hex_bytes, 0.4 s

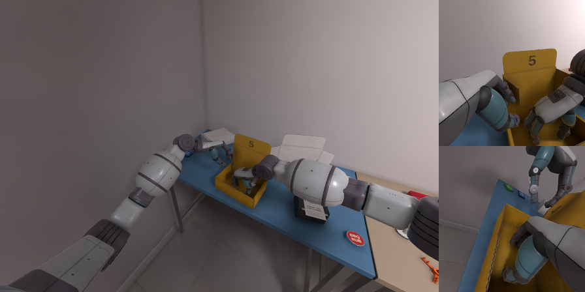R 117 643 569, 0 100 1, -64 -1 77, 61, tips 21 17 153, 29 99 155, 6 99 155. L 38 513 652, 56 82 -12, -58 28 -76, 30, tips 21 -33 153, 30 -83 154, 6 -84 155. Base. Head 15 33. Camera 1546, 0 54 84, 100 0 0

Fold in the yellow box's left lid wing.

7F97F87438008008007758008008008127FD7F980080080059194071472E5588F17287FE8B080180D6F17F17FF74C800800800800800800
